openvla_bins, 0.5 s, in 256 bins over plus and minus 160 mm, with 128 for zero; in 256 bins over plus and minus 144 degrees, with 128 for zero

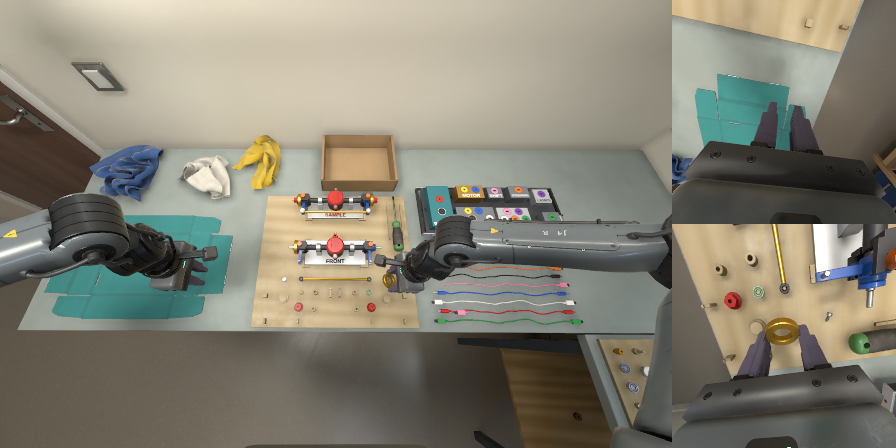R 163 161 705, -19 41 89, 0 -91 42, 41. L -332 125 598, 0 40 92, 0 92 -40, 21. Base. Head 0 66. Camera 769, 0 -41 -91

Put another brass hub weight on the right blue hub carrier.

132 86 145 128 101 141 84 128 128 128 128 128 128 58 128 128 128 128 128
